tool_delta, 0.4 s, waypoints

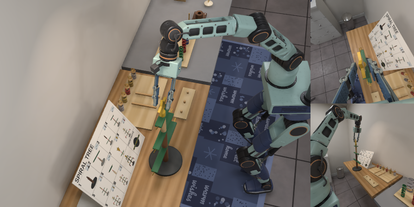R -34 1180 894, -15 90 -40, -94 0 34, 37. Base. Camera 2435, -4 80 60, 100 5 0

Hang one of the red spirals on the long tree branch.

R475517444495504511500
